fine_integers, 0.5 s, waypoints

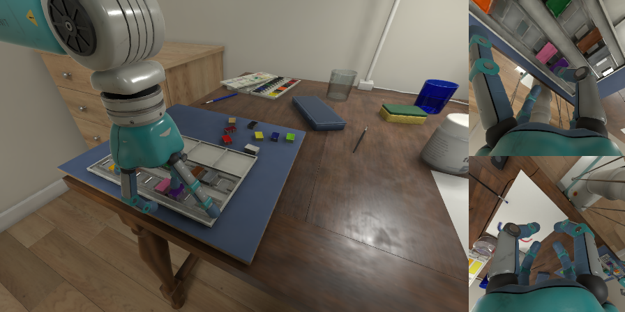R 336 -271 209, 1 1 -100, 0 100 1, 34, tips 0 -24 123, 24 0 123, 0 24 123, -24 0 123. L 285 237 42, 0 -1 -100, 100 3 0, 33, tips 0 24 123, 93 0 111, 0 -23 123, -90 0 114. Base. Head 29 37. Camera 153 42 267, 70 39 -60, 48 -87 0
33565,-27051,20914,17,31362,118,3378,0,-2352,12333,2366,0,12326,0,2366,12325,-2365,0,12327,28488,23714,4178,21806,22548,-116,3330,0,2364,12285,9311,0,11111,0,-2306,12288,-8957,0,11419,0,0,0,5054,6386

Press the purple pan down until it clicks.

33600,-27058,20897,17,31365,119,3373,0,-2369,12297,2398,0,12354,0,2399,12353,-2397,0,12355,28450,23658,2176,21818,22556,-142,3367,0,2389,12285,9554,0,10892,0,-2330,12284,-9450,0,11048,-18,4,0,5081,6377
